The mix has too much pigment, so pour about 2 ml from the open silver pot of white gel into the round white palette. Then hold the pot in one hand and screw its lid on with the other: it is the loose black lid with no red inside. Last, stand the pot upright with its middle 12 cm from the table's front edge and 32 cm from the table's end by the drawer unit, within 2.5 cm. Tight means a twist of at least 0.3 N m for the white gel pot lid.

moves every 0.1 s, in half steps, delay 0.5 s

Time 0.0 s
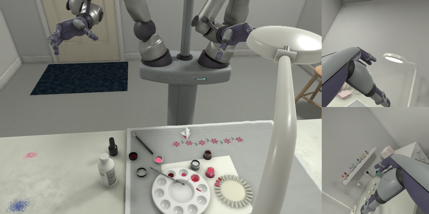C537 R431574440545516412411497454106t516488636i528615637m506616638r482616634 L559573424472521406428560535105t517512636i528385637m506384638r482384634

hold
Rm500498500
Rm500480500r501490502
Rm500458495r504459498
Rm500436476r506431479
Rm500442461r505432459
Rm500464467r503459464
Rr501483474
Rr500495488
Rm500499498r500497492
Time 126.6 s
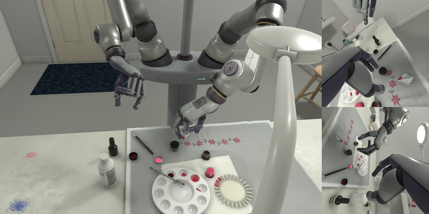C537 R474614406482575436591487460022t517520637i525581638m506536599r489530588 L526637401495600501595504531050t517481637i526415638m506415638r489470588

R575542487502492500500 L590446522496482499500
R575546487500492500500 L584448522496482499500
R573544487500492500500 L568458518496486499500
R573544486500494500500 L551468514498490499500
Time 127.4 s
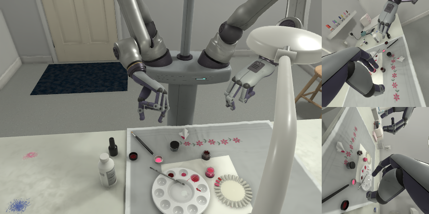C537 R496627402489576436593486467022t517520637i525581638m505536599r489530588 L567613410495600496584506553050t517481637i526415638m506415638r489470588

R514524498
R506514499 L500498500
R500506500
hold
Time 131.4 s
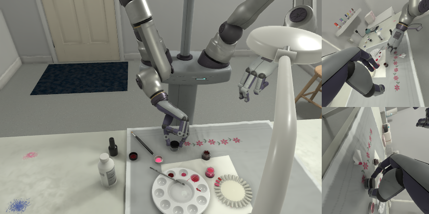C537 R514652399491576436595487472007t515529636i524572637m506533590r489528580 L574607412496600495582506557050t517481637i526415638m506415638r489470588

R456438497502508500500
R436438494502512501500
R422444493500514500500t504512497m500501498
R413452491500516500500
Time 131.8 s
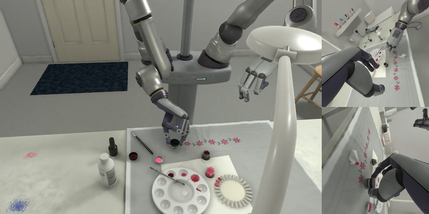C537 R514648399491576436595487472006t515529636i524572638m506531584r489527574 L574607412496600495582506557050t517481637i526415638m506415638r489470588

R407460491500518500500
R402466490500520500500
R401474490500520500500
R399482491500520502500
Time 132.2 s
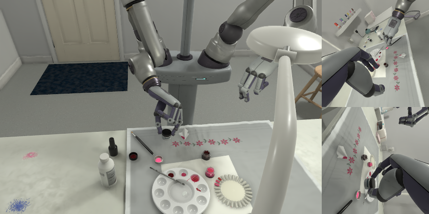C537 R505635398488577437593487466006t515529636i524572638m506531580r489528571 L574607412496600495582506557050t517481637i526415638m505415638r489470588

R399488491500518502500
R401496490500518500500
R396504489500520500500
R397512491500520500500
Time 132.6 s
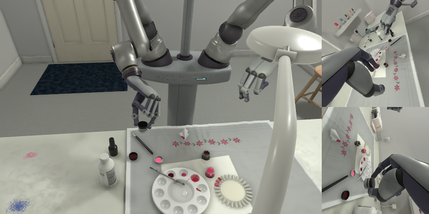C537 R484626397480577439588486454007t517529636i524572638m505532578r489528571 L574607412496600495582506557050t517481637i526415638m506415638r489470588

R403520492500520502500
R405530491500520502500
R411542492498516500500
R422552493498514500500
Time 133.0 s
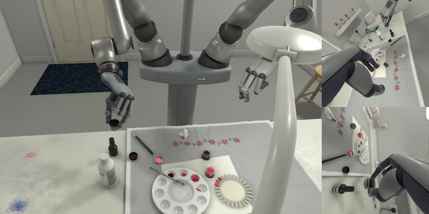C537 R462623395472577442581486443007t517529636i524572638m505532578r489528571 L574607412496600495582506557050t517481637i526415638m506415638r489470588

R438558493500512500500
R456562497500510502500
R470558497
R485548500500502500500
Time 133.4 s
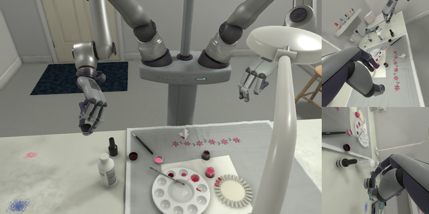C537 R440628393463577448571487431007t517529636i524572638m506532578r489528571 L574607412496600495582506557050t517481637i526415638m505415638r489470588

R494536500500502500500
R500522500
R500512500
hold
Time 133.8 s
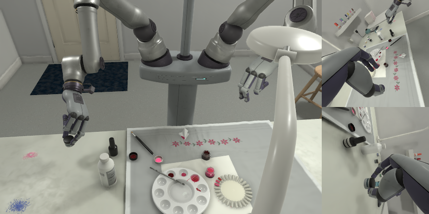C537 R425640392459577451565487425007t517529636i524572638m506532578r489528571 L574607412496600495582506557050t517481637i526415638m506415638r489470588

hold
hold
hold
hold
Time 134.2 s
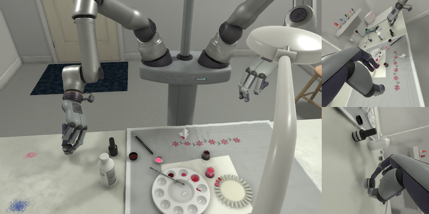C537 R423648391458577451564487424007t517529636i524572638m505532578r489528571 L574607412496600495582506557050t517481637i526415638m506415638r489470588

hold
hold
hold
hold
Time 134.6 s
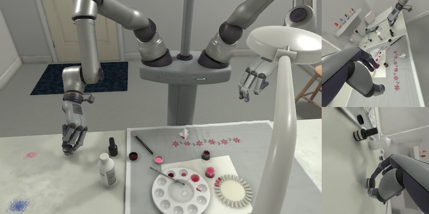C537 R423649392458577451564487424007t517529636i524572638m506532578r489528571 L574607412496600495582506557050t517481637i526415638m506415638r489470588

Rt501512497
R500502500
R500506500498500499500
R500512500495500497500
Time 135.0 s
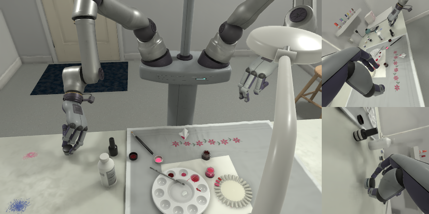C537 R423649392458577451564487424007t517529636i524572638m505532578r489528571 L574607412496600495582506557050t517481637i526415638m505415638r489470588

R499516502495500495500
R499516502
R500514500
R500512500t504512498i499487496
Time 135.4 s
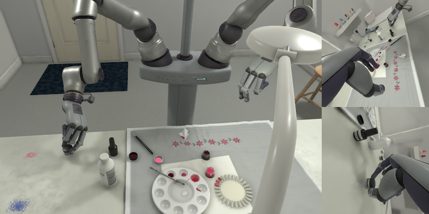C537 R423649392458577451564487424006t516529636i524572638m505532578r489528571 L574607412496600495582506557050t517481637i526415638m505415638r489470588

R498508500
R500504500
R500504500
hold
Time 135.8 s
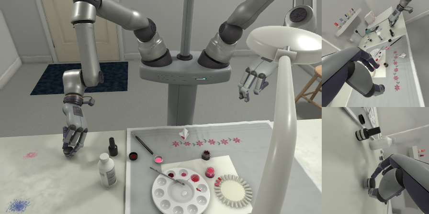C537 R423652392460576449564483425006t515529636i524572638m506532578r489528571 L574607412496600495582506557050t517481637i526415638m506415638r489470588

hold
Rt502507498i499493498
Rt500501500i500499500
Rt500499500i500501500
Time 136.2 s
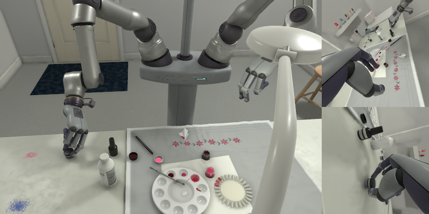C537 R423653392460576449564483425006t516529637i524572638m505532578r489528571 L574607412496600495582506557050t517481637i526415638m506415638r489470588

Rt500498500i500502500
Rt501498500i500502500
Rt501497500i500502500
Rt501492500i501507500m500501507r500500506
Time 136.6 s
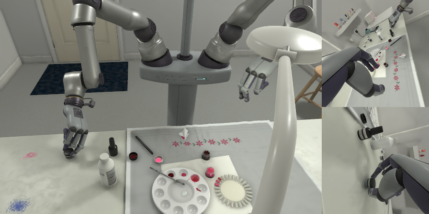C537 R423653392460576449564483425007t516529637i524572638m505532578r489528571 L574607412496600495582506557050t517481637i526415638m505415638r489470588

Rt501492500i501508500m500502510r500501510
Rm500502510r500501512
Ri500503500m500503510r500502510
Rm500502509r500502507
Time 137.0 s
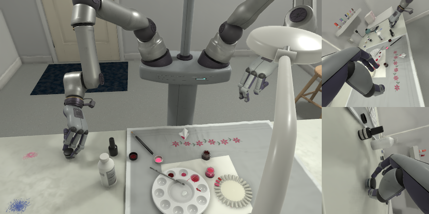C537 R423654392460576449564483425010t515527637i525575638m506532578r489528571 L574607412496600495582506557050t517481637i526415638m505415638r489470588

Ri500501500m500502508r500501505
Rr500501503
hold
R500498500
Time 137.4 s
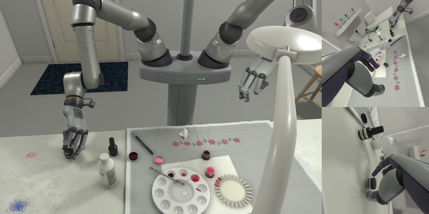C537 R423654392460576449564483425022t516519637i525582638m505534587r489529580 L574607412496600495582506557050t517481637i526415638m505415638r489470588

R500494500m500500501
R500486502
R501472504
R505454513
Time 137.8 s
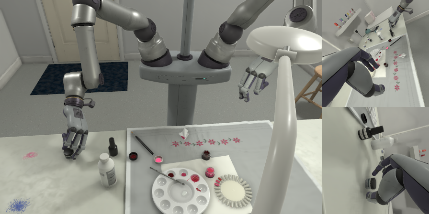C537 R423654392460576449564483425025t516518637i525584638m505536597r489530588 L574607412496600495582506557050t517481637i526415638m505415638r489470588

R512438530
R520428546
R524426560
R526426568
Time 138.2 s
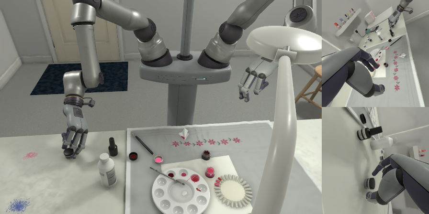C537 R423652392460576449564483425025t516518637i525584638m506536599r489531588 L574607412496600495582506557050t517481637i526415638m506415638r489470588

R525430566
R522440554
R516456539
R508476523
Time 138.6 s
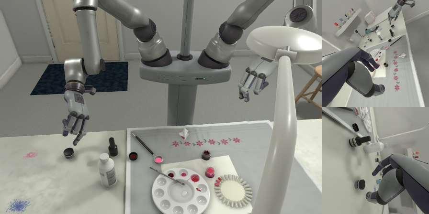C537 R425640398460576449564483425026t516518637i525584638m505536599r489531588 L574608412496600495582506557050t517481637i526415638m505415638r489470588

hold
hold
hold
R500500500
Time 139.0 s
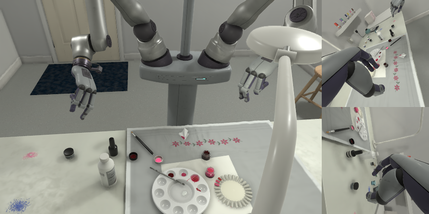C537 R431625412460576449564483425026t516518637i525584638m506536599r489531588 L574607412496600495582506557050t517481637i526415638m506415638r489470588

hold
hold
hold
hold
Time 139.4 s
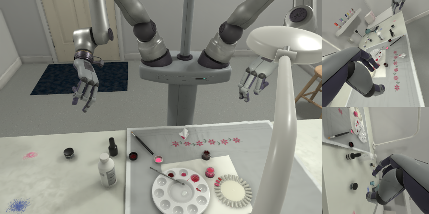C537 R432622415460576449564483425026t516518637i525584638m506536599r489531588 L574607412496600495582506557050t517481637i526415638m505415638r489470588

hold
hold
hold
hold
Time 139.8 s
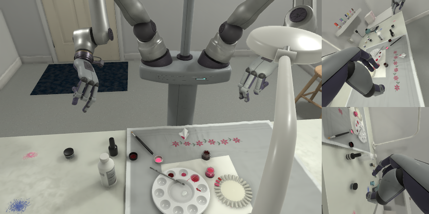C537 R432622415460576449564483425026t516518637i525584638m506536599r489531588 L574607412496600495582506557050t517481637i526415638m506415638r489470588

hold
hold
hold
hold
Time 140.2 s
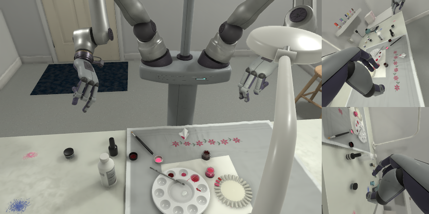C537 R432622415460576449564483425026t516518637i525584638m505536599r489531588 L574607412496600495582506557050t517481637i526415638m505415638r489470588

hold
hold
hold
hold
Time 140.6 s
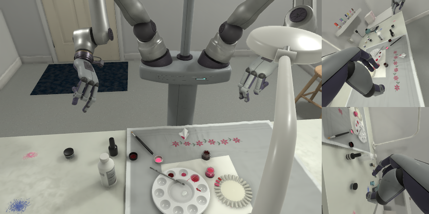C537 R432622415460576449564483425026t516518637i525584638m506536599r489531588 L574607412496600495582506557050t517481637i526415638m506415638r489470588

hold
hold
hold
hold
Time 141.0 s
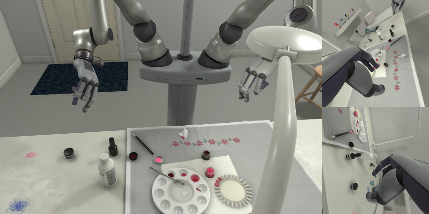C537 R432622415460576449564483425026t516518637i525584638m506536599r489531588 L574607412496600495582506557050t517481637i526415638m506415638r489470588

done
